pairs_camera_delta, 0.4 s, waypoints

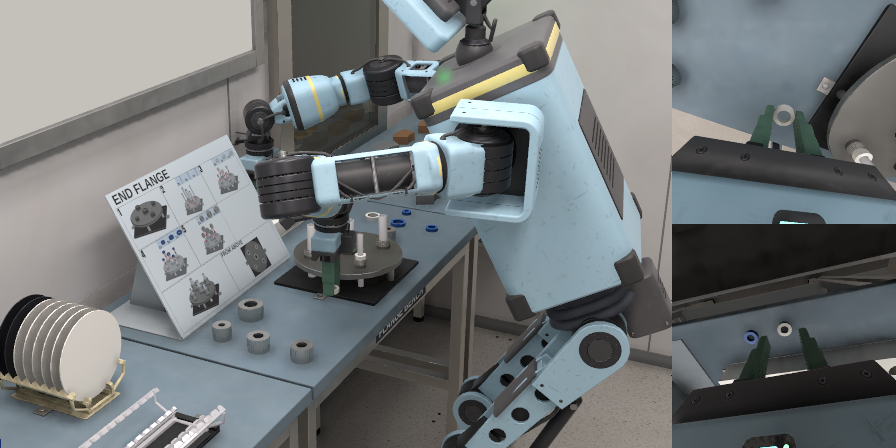R -180 -55 2445, 0 93 36, 42 -33 84, 41. L -9 118 1974, 1 93 38, 27 -37 89, 28. Base. Camera 908, -1 -93 -37

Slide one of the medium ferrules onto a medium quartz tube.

R: position x=+0 y=+0 z=+0 | L: position x=-34 y=-126 z=+80 rotation rx=-0.5 ry=-0.1 rz=+0.0 grip=-5 | base forward=+0 left=+0 turn_left=+0.0
